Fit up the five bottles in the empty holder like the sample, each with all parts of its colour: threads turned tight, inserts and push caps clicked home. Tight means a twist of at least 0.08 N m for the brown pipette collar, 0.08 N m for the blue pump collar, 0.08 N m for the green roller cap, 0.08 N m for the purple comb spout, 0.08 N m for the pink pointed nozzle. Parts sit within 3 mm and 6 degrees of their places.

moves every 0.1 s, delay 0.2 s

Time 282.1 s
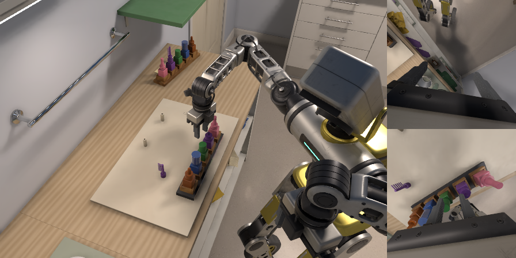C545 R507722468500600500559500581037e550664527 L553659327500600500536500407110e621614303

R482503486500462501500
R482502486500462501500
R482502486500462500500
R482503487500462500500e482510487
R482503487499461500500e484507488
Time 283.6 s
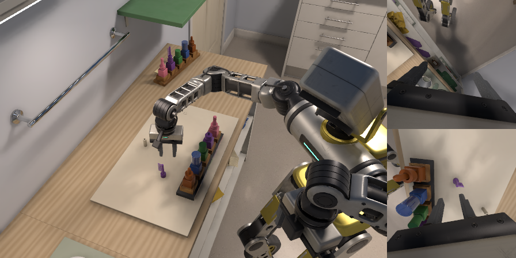C545 R477727445500600500400500498037e520684503 L553659327500600500536500407110e621615303

R492509494499462500500
R495509496500464501500
R498508498500474501500
R499506499500487500500
R499503500500495500500
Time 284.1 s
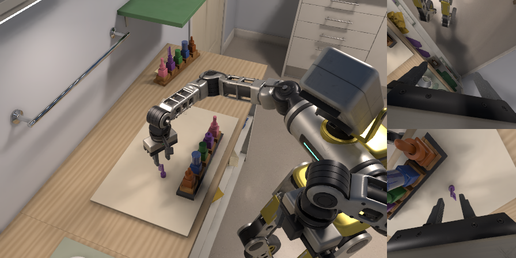C545 R473732442500600500424500435037e517685498 L553659327500600500536500407110e621615303

hold
hold
hold
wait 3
R501508500
R501517500
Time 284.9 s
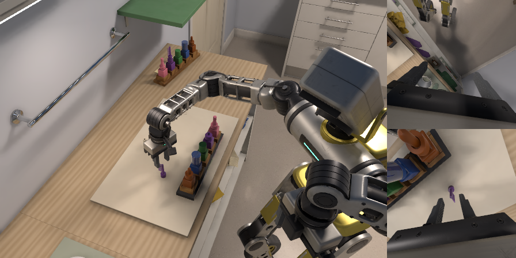C545 R473733442500600500430500429037e517686498 L553659327500600500536500407110e621615303

R500522501
R500524500
R500525500
R500525500
R500521500
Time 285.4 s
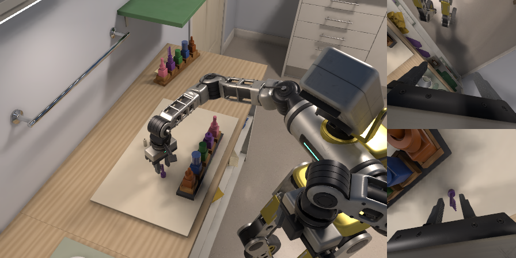C545 R473744442500600500429500429037e518688498 L553659327500600500536500407110e621615303

R500517500
R500509499
hold
hold
R500500501500500500473
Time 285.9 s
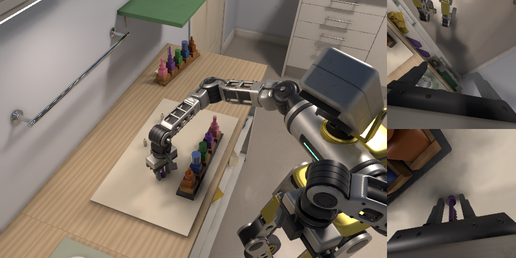C545 R473752442500600500430500429037e519692497 L553659327500600500536500407110e621615303

hold
R500500500
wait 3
R500489500500507500500
R502478502500516500500
R509466507500524500500
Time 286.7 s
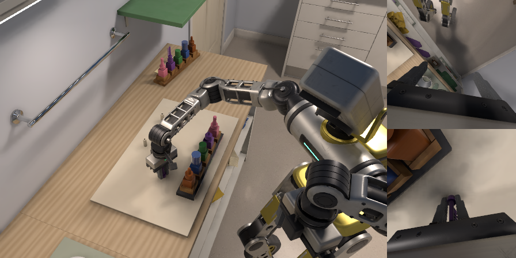C545 R473752442500600500430500429019e519692497 L553659327500600500536500407110e621615303

R516458512500530500500
R525458519500533500500
R533464525500534499500
R539472529500534499500
R543479531500534499500
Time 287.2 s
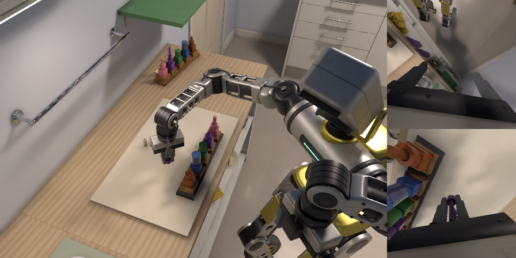C545 R480734447499600500405499469019e522685506 L553659326500600500536500407110e621615303

R544482532500534499500
R544485533500534499500
R544489532500534499500
R540494530500532499500
R529503521500523499500
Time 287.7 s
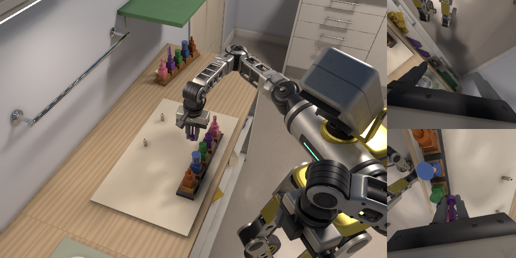C545 R502721464499600500406499534019e543670524 L553659327500600500536500407110e621615303

R517510512500512499500e522489505
R507509505e510496503
Re503497501
R500500500500500500500
hold
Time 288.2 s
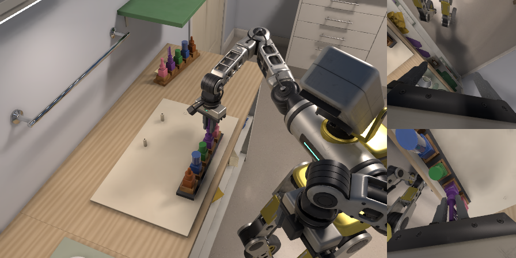C545 R516723474500600500424500565019e561658530 L553659327500600500536500407110e621614303

hold
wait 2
R500501500
R500504500
R500506500
R500505500
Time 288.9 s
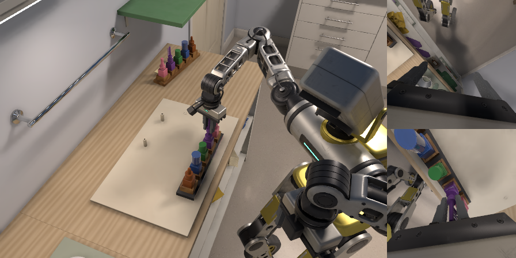C545 R516723474500600500424500565019e561658530 L553659327500600500536500407110e621615303

R500505501
R500506500
R500506500
R500505500
R500505500
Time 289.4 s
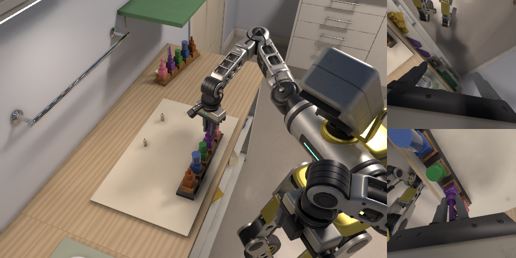C545 R516726474500600500424500565019e560658530 L553659327500600500536500407110e621615303

R500505500
R500505500
R500507500
R500509500
R500511500
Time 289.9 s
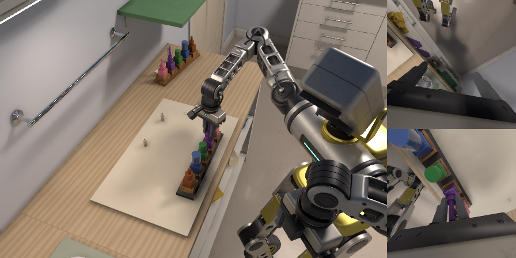C545 R516728474500600500424499565019e560658530 L554659326500600500536500407110e621615303

R500511500
hold
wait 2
R500503501
R500499501500500499514
R500498500
